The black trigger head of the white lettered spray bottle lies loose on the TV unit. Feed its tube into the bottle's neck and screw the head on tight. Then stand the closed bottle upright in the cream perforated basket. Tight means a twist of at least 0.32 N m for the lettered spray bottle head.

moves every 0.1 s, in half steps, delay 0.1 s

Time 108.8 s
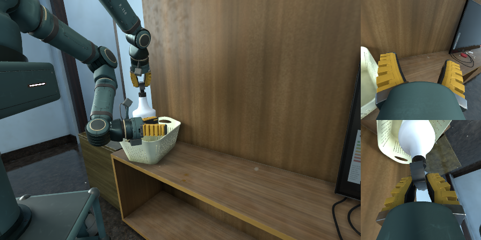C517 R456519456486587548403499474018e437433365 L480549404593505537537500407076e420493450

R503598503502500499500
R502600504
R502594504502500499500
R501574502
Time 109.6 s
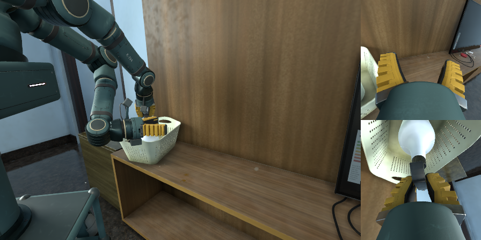C517 R457552456486586549403500474018e437465366 L480549404593505537537500407076e420493450

R500506500
hold
hold
R500500500
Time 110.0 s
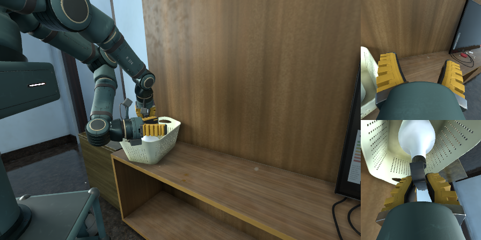C517 R457553457487586549403500474018e436466366 L480549404593505537537500407076e420493450

hold
hold
hold
R500500500500500500540
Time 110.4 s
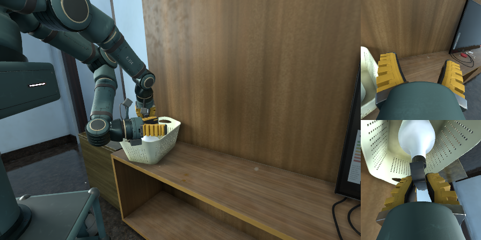C517 R457553457487586549403500474018e436466366 L480549404593505537537500407076e420493450

R500500500500500500540
R500500500500500500540
R500500500500500500540
R500500500500500500540
R500500500500500500520
hold
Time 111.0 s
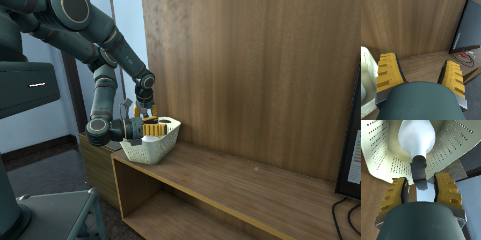C517 R457553457487586549403500474053e436466366 L480549404593505537537500407076e420493450

hold
hold
R499500498
R500498496
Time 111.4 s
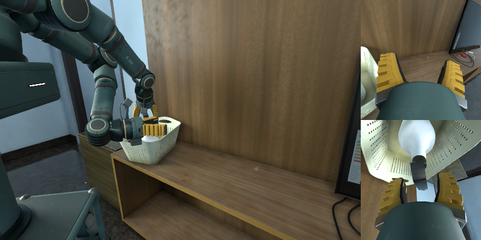C517 R457553457487586549403500474059e436466366 L480549404593505537537500407076e420493450

R504480488
R508460477
R509438466
R510428457500500500500
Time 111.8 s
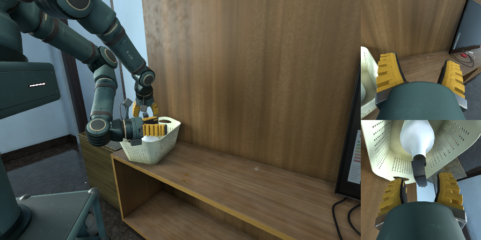C517 R458549454487586549403500474059e439458366 L480549404593505537537500407076e420493450

R511430459
R508442466
R505464481
R504482490
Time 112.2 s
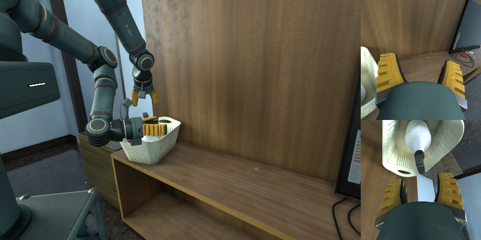C517 R460536446487586550403500474059e445437361 L480549404593505537537500407076e420493450

hold
R502498499
hold
hold
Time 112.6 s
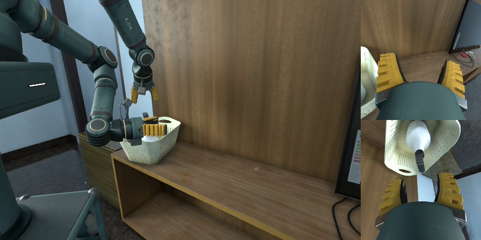C517 R460532444487586549403500474059e446435360 L480549404593505537537500407076e420493450

hold
hold
hold
hold
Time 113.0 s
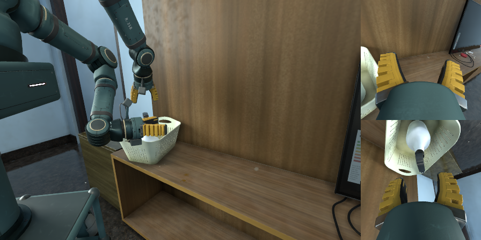C517 R460532444487586549403500474059e446435360 L480549404593505537537500407076e420493450

hold
hold
hold
hold
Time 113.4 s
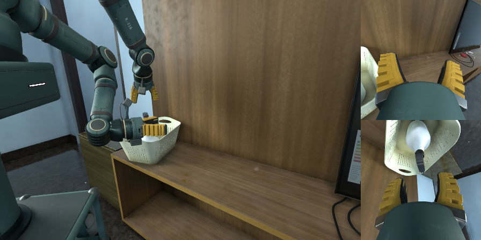C517 R460532444487586549403500474059e446435360 L480549404593505537537500407076e420493450

done
